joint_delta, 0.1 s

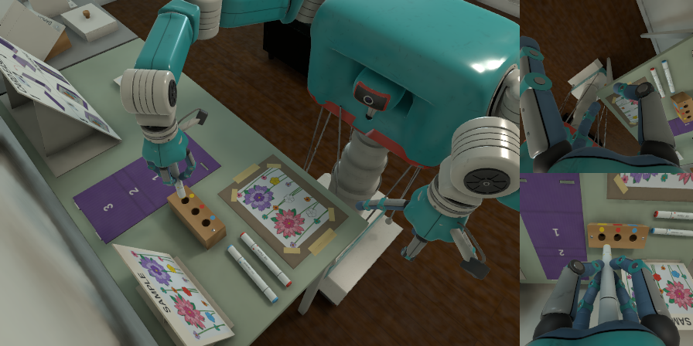R joints 100 36 -78 58 100 -92 -2, 594 -152 175, 1 0 -100, 70 71 1, 8, tips 0 -13 123, 15 0 123, 0 9 122, -8 0 122. L joints 88 71 -54 113 -72 105 74, 412 264 239, -1 0 -100, 99 16 -1, 31, tips 0 22 123, 96 0 109, 0 -22 123, -96 0 108. Torso joints 328. Base. Camera 766 254 740, -43 -41 -80, -72 70 3

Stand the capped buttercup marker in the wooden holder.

R480500498521488519518492t500524484i467500476m500470474r529500474 L500500500501500500500501t500500500i499500501m500500500r500500500 B500500500
